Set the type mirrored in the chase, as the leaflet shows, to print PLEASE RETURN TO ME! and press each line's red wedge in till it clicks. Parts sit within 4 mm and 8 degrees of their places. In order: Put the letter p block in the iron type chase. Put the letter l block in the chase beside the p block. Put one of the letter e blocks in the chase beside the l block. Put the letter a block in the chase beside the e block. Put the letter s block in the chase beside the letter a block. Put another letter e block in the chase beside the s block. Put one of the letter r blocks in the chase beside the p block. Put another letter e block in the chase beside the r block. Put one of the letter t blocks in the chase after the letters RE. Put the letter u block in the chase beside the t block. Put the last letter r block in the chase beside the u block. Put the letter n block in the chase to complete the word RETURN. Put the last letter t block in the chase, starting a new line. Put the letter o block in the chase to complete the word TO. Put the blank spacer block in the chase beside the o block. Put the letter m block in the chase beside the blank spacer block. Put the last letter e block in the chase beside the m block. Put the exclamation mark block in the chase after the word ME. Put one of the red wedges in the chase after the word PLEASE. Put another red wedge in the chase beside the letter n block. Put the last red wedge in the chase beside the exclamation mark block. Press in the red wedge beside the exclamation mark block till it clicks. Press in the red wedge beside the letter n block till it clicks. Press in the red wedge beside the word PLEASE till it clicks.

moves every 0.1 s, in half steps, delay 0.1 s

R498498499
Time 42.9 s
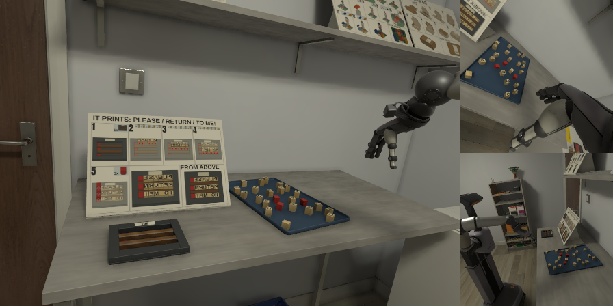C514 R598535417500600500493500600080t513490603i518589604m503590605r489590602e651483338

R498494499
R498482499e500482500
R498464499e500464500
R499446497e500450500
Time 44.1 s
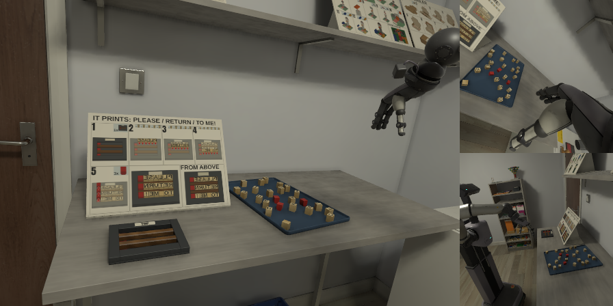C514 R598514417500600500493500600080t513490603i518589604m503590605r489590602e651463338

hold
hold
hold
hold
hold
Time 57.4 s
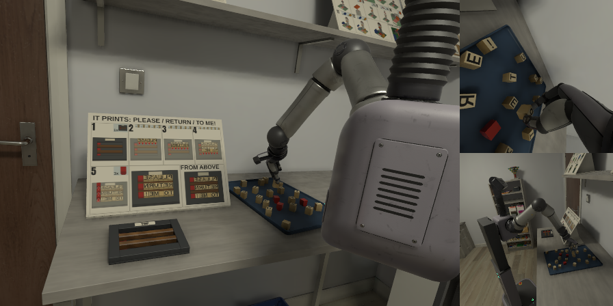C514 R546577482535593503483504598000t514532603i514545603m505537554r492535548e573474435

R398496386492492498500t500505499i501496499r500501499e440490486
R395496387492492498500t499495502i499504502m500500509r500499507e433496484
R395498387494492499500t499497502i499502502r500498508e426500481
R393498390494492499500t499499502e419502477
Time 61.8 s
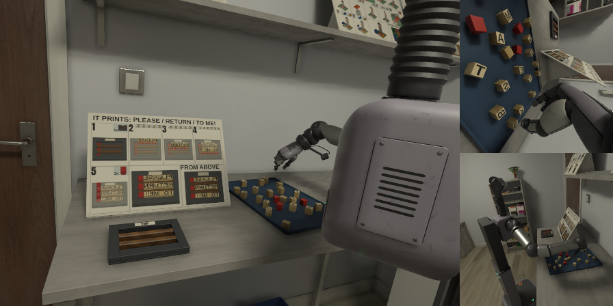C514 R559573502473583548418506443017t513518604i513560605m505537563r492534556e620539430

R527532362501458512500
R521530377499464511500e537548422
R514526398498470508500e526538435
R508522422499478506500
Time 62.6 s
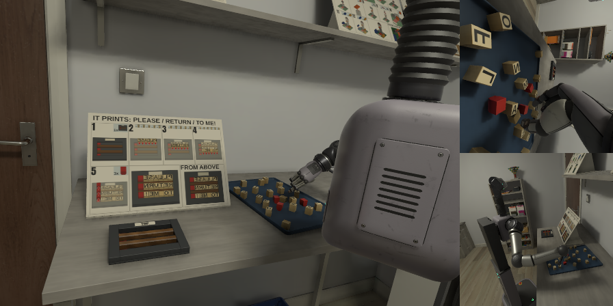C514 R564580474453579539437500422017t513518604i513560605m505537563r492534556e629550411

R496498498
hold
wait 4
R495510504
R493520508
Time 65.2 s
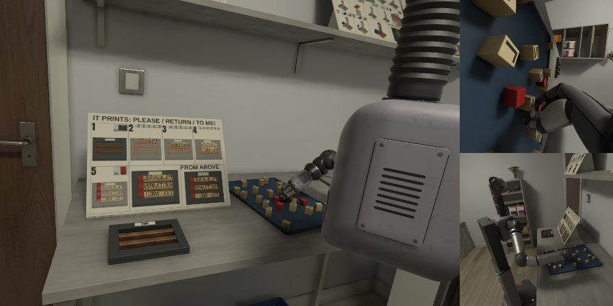C514 R559590478453579538437500422009t513524605i513554606m505537563r492534556e626551416

Rt500504498i501495498m500500499r500500499
Rt501509498i502491497m500500497r500500498
R498500499t501512497i502489496r500500497
Rm500500497
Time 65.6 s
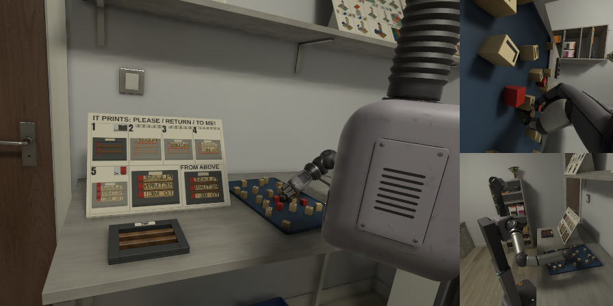C514 R559590479452579538438500422008t513524604i513553605m505537561r492534554e626551417

R498492499t501512497i501489497m500500497r500500498e498504499
R498482499r500500498e498502499
R498466499m500500497r500500498e502496501
R499450497e505490503
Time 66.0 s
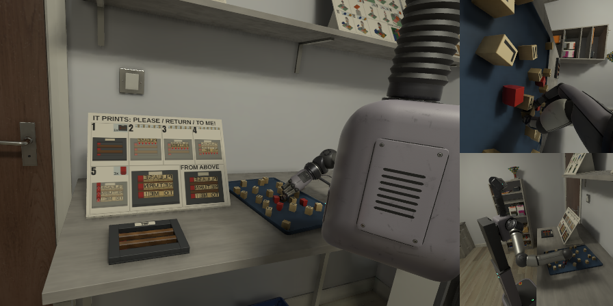C514 R559587479452579538437500422007t513525604i513553606m506537557r492534551e626551416

R481442501496492495500m500500497r500500498
R453442507489480487500
R425450512483466477500
R409462512479456471500m500500498r500501498
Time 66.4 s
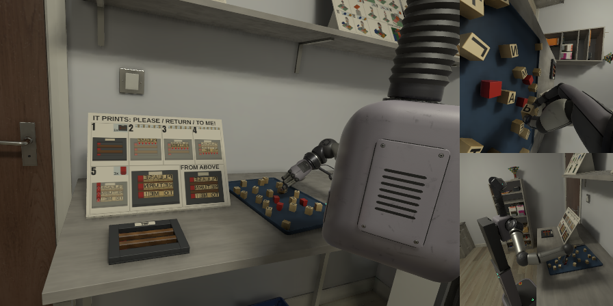C514 R554579479453583531443499418007t513525604i513553606m506537555r492534550e622544426

R415472511481452467500
R431478506484454466500
R449480502489456465500
R457480495491456461500t501511497m500501499r500501499
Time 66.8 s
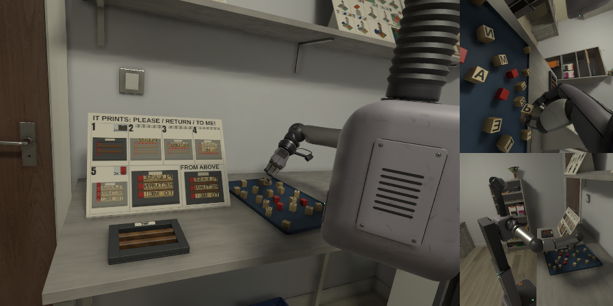C514 R541575480465593509469497405007t513525604i513553606m506537553r492535548e604518445

R458484484493450458500
R461490472494442451500
R473494461498438449500
R493496451503436447500
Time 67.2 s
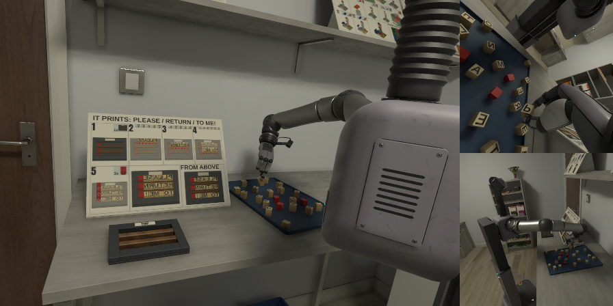C514 R535573477491600498500498400007t513525604i513553606m506538552r492536547e578503449

R514496440510438448500
R530500432517438448500
R546502423522438451500
R557508415527438453500
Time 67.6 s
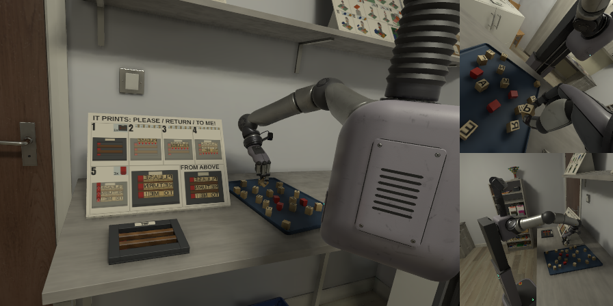C514 R538573467523597507537498407007t513525604i513553606m506538552r492536547e569495447

R566512411529440459500
R571516411529446463500e487460482
R569522419528454470500e478474486
R559530432523464478500
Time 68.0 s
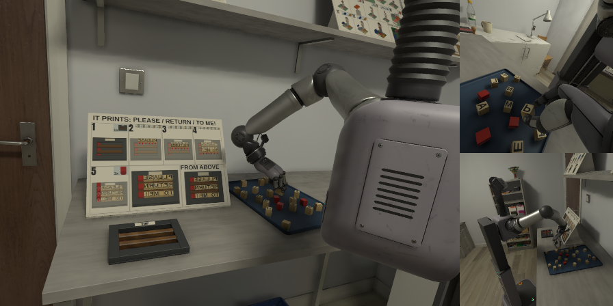C514 R552576451539584538570500429007t513525604i513553606m506538552r492536547e566488443

R543530450517474486500
R523520469508486493500
hold
R503502495
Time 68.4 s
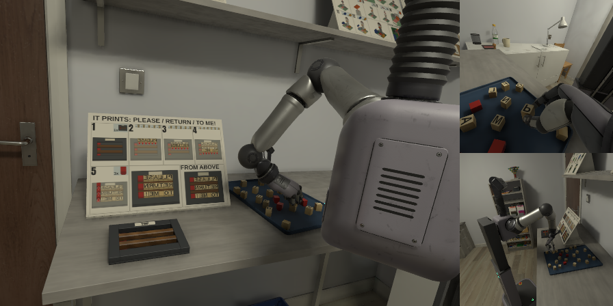C514 R558580445539578549578501437007t513525604i513553606m506538552r492536547e562487442

hold
hold
hold
hold
R501518498501500498500
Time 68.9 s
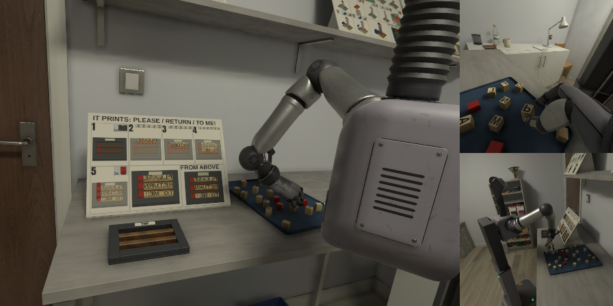C514 R558580445539578549578500437007t513525604i513553606m506538552r492536547e562487443

R501536498
R500546500
R498542499
R498530499
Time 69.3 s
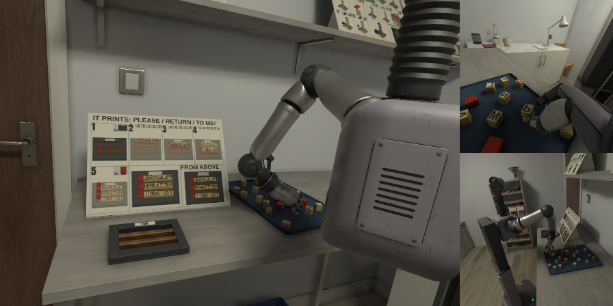C514 R558587445540577549578500437007t513525604i513553606m506538552r492536547e558492444

R499520497
R499510497
hold
R501502498
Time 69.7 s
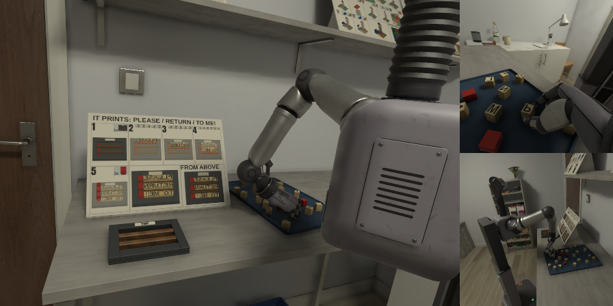C514 R558590445540577549578500437007t513525604i513553606m506538552r492536547e556494444

hold
hold
R501500498t500508498i501491497r500501500
Rt500503499i500497499r500501500
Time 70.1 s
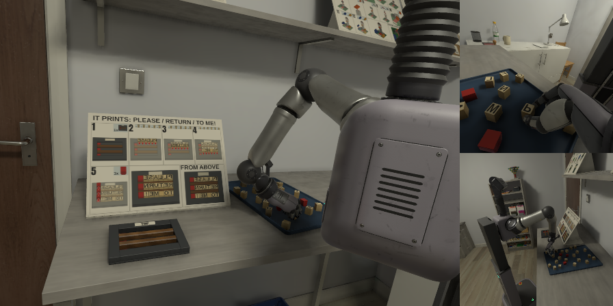C514 R558590445540577549578500437008t513525604i513553606m506538552r492536547e556494444

Rt500499500i500501500r500499500
Rt500498500i500502500r500499500
Rt500497500i500504500
Rt500496500i500504500
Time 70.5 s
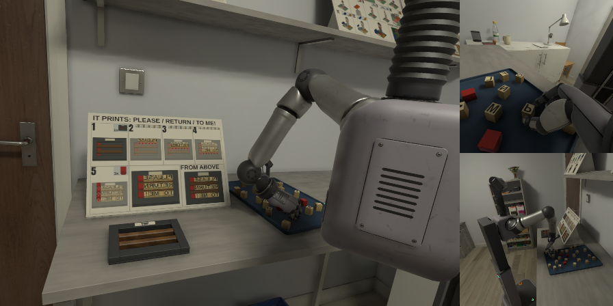C514 R558590445540578549578500437012t513522604i513556605m506538552r492535547e556494444

Rt500493500i500508500m500499504r500499504
Rt500495500i500506500m500499505
Rr500500506
Rm500500505r500499505
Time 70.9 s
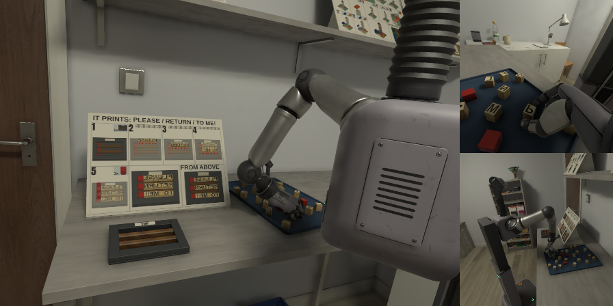C514 R558590445540578549578500437020t513517604i513562606m506537557r492534551e556494444

Rm500500505
hold
Rr500500501
Rm500500501
R499496497
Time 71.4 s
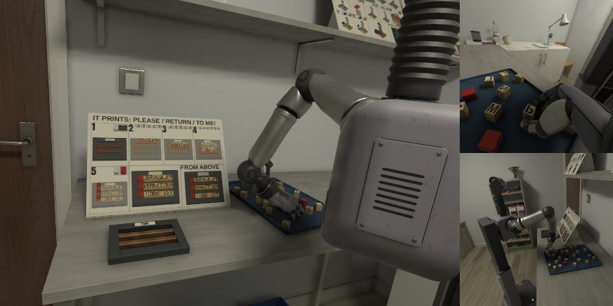C514 R558590445540578549578500437020t513516604i513562606m506537562r492534555e556494444

R497490494
R494480490e507494499
R487464482
R483452477
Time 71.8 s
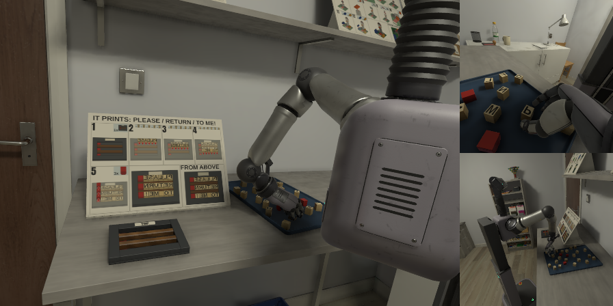C514 R557587444540578549578500437020t513516604i513562606m506537562r492534555e557492444

R480446473
R481448476
R487464482
hold
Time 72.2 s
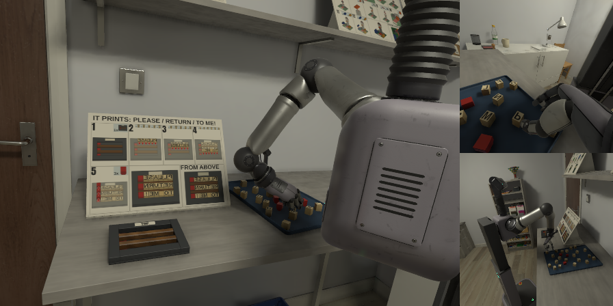C514 R554578440539578549578500438020t513516604i513562606m506537562r492534555e558487441

hold
hold
hold
hold
R504476505487500511500t500503500i500496500
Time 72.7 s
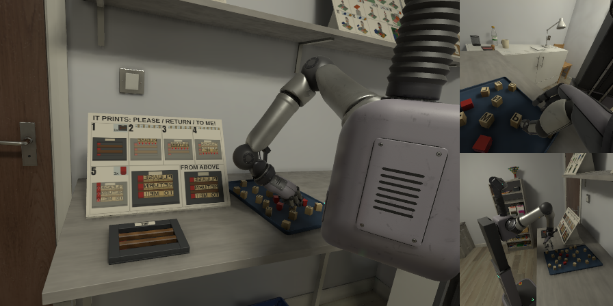C514 R554578440540578549578500437020t513516604i513562606m506537562r492534555e558486441

R510456510472500521500t501508499i501492499m500500499r500500499
R515454515464498528500t500503500i500497500m499500500r500501500e629488509
R517470514465498527500t500499500i500501500r500500501
R510486507477498517500m500500501r500500501
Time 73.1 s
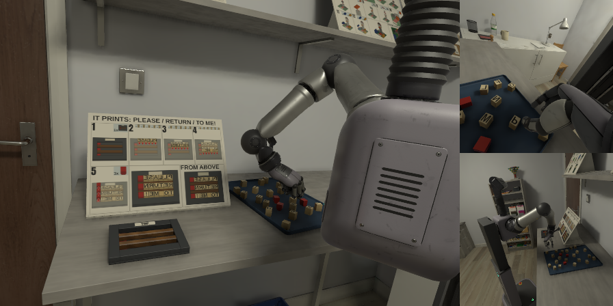C514 R555572442527590534578500438014t513521604i513558605m505537562r492534555e577484442

hold
R498498499t500499500
hold
hold
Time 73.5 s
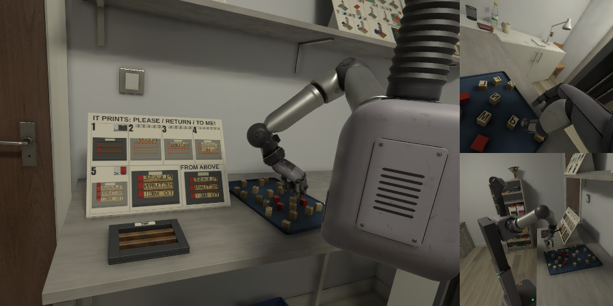C514 R556571442524593530579500438018t513518604i513560605m505537562r492534556e581485442

hold
hold
R499500497499500502500
R504502502490500506500e508500498
R510510507477500513500e521496495
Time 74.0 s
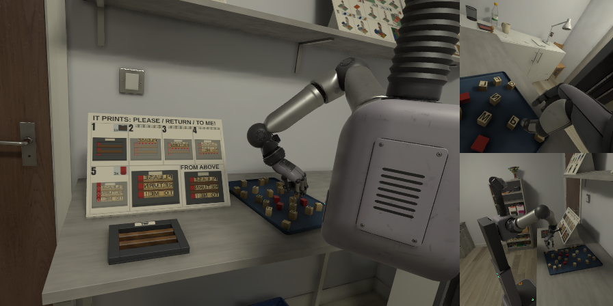C514 R556571442523593529579500438017t513518604i513560605m506537562r492534556e582485442

R513516514466500520500e529494493
R516520517460500528500e534494491
R515518519464500533500e535494489
R509512516473500529500e530494491
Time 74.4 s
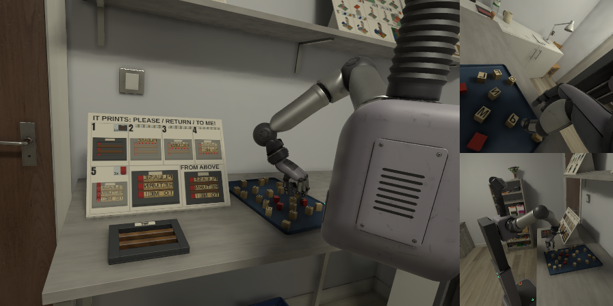C514 R558574444511599509579497438017t513518604i513560605m506537562r492534556e587484441

R504506509486500517500e518498496
R501502503e507500499
R500500500499500502500e501500498
hold
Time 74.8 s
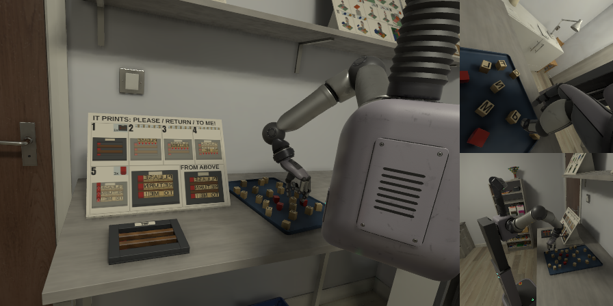C514 R558576446500600500579500439017t513518604i513560605m506537562r492534556e589483440

hold
hold
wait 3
R500520500
R500540500
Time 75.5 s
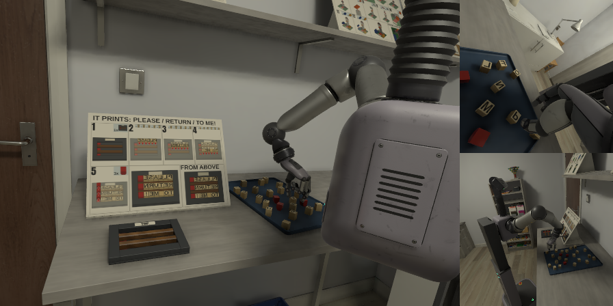C514 R559577446500600500579500439017t513518604i513560605m506537562r492534556e589484440

R500554500
R500552500
R501540498
R499528497
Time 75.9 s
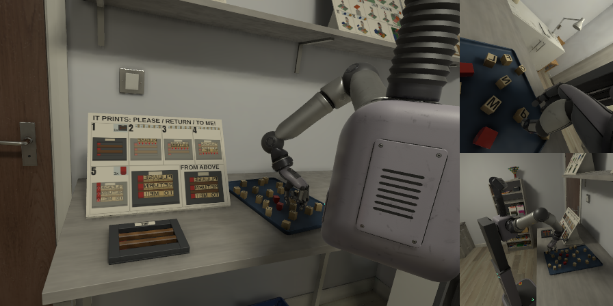C514 R559586446500600500579500438017t513518604i513560605m506537562r492534556e586489444

R499516497
R499508497
hold
R499500497
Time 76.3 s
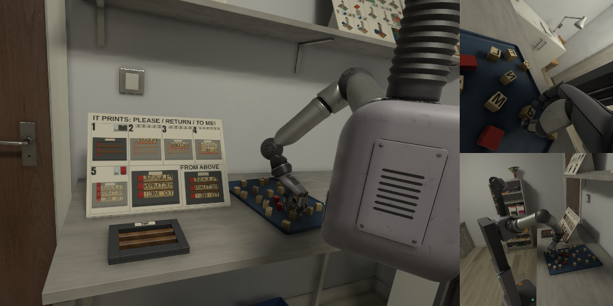C514 R559588446500600500579500438017t513518604i513560605m506537562r492534556e586490444

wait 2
Rt500504500i500496500
Rt500505500i500495500
Ri500495500
Rt500504500i500495500
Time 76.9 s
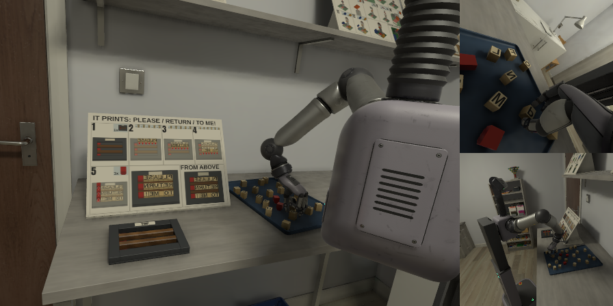C514 R559588446500600500579500438011t513522604i513556606m506537562r492534556e586490444

Rt500504500i500495500
Ri500495500
Rt500501499i500497499
Rt500505499i501493498m500500499r500500499
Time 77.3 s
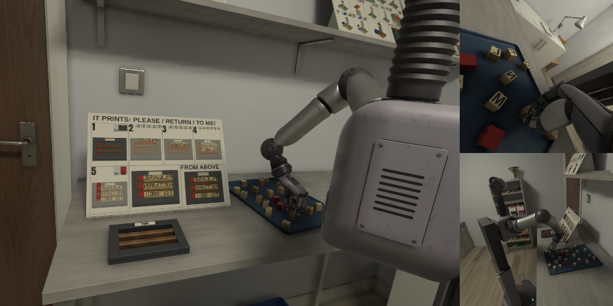C514 R559588446500600500579500438009t513523605i513553606m506537562r492534556e586490444

Rt501510497i502490496m500500497r500500497
Rt501512497i502490497
Rt501513497i502489497m500500497
R500490500m500500497r500500498
